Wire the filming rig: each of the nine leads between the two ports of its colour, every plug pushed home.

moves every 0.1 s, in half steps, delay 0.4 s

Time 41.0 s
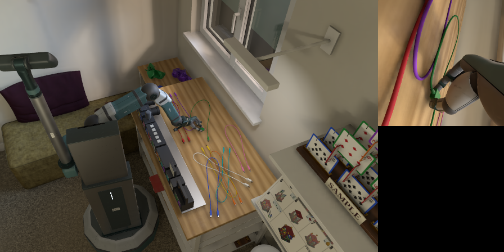C549 R537891591575564481525499597010t511525624i517554625m506544564e459775553

hold
R500506500t503509498i500494498
R500508500i500495499m500500501
hold
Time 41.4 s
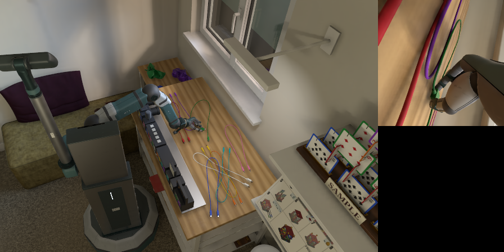C549 R537891592581557483521499598010t511525624i517555625m506544564e459778554

R500508500
R500510500
hold
Rt503510499m500500501
hold
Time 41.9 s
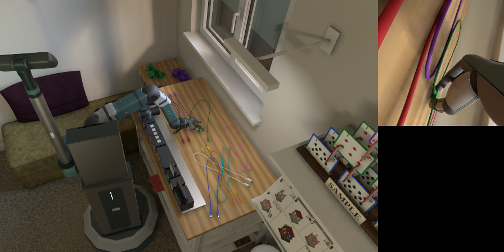C549 R537891592581557483521499598010t511524624i516554625m506544565e459778554

hold
Rt504515497i502491497
Rt505521494i503485493
Rt505524493i504482492m500500499
Rm500500498
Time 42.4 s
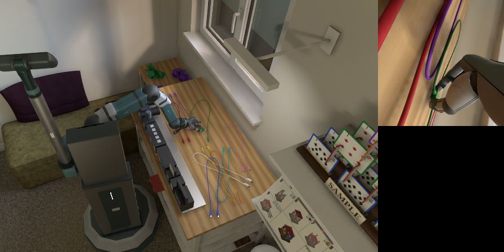C549 R537891592581556483521499598010t511524625i516554625m506544566e459778554

hold
Rm500500498
R500508497
R500502497
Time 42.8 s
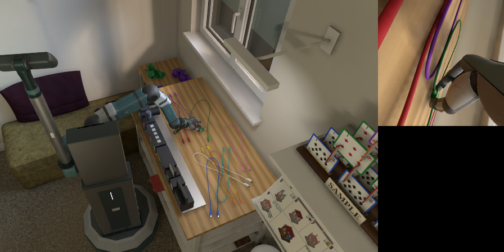C549 R537891592581556483521499598009t511525624i516554625m506544566e459778554

R499494498
R499474498
R496452501
R490430504500498500500
R483412507498498501500
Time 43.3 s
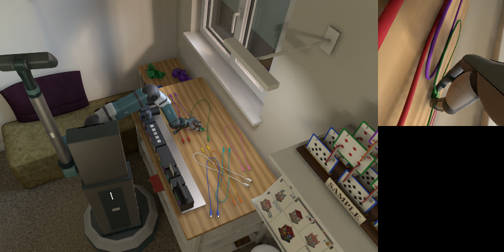C549 R537891592581557483521499598009t511526624i516554625m506545563e459778554

R474392510500496503500
R468380512501496502500
R465378515500494500500
R459386517498494501500
